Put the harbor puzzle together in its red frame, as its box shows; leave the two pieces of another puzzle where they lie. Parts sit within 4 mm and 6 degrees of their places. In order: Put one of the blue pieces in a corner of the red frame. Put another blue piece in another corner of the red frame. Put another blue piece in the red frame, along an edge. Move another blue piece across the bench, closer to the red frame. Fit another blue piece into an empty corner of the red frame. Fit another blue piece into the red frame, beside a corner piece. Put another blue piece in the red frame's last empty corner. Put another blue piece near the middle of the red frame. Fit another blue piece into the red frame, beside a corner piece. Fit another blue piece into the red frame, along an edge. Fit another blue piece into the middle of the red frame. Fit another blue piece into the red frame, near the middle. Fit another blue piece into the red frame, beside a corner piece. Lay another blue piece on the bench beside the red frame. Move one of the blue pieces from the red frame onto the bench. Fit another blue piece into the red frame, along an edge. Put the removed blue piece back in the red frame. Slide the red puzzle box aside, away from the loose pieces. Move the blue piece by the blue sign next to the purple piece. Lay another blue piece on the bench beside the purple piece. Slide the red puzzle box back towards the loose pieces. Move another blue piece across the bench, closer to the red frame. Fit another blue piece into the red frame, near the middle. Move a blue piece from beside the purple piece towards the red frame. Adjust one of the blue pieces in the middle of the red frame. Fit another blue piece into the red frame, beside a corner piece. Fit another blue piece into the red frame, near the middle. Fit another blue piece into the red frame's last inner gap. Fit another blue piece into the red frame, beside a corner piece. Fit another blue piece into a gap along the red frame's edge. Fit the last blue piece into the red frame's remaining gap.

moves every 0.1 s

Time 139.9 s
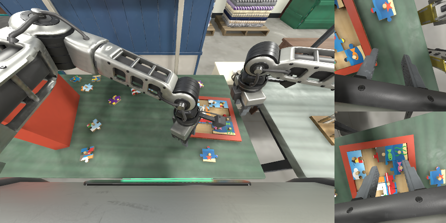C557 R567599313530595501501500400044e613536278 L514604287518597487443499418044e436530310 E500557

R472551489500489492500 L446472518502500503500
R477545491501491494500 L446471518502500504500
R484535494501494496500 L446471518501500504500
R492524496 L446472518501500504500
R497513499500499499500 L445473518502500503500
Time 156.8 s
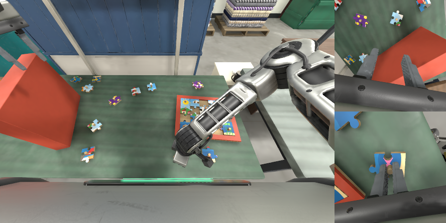C557 R512636278501600500460501408010e565543307 L397554326500600500442500418044e372518262 E500557

hold
hold
R501501500500500500517
hold
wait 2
R500499500 L501500500
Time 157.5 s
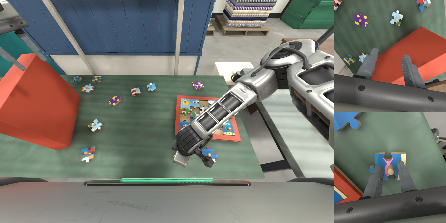C557 R512636278501600500461500408027e565543307 L397554326500600500442499418044e372518262 E500557

R500494500 L506502498
R500488501500500500517 L513505496
R502478502500502499500 L525510492499499499500
R505471503500504498500 L537514488499498498500
R511470507499506498500 L549518484499498497500
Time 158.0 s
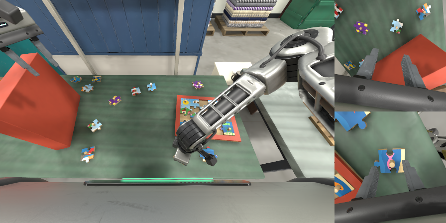C557 R513629278502600500459501409044e567537308 L405557324501600499443499418044e372519262 E500557

R517474513498509497500 L556521482498498497500
R525481519497512496500 L560522481497498496500e508497517
R531488523497514495500 L560522480497497495500e510495519
R540492529496518494500 L560522480498497495500
R546492534494522493500 L560522480498497495500
